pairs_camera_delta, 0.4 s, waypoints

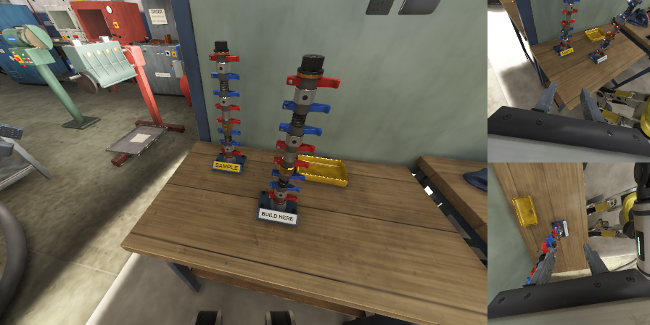R 137 -145 142, 0 74 67, -15 66 -73, 56. L -372 -36 253, 63 19 75, 57 55 -61, 46. Base. Head 0 42. Camera 445, 0 -75 -66

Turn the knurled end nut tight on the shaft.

done
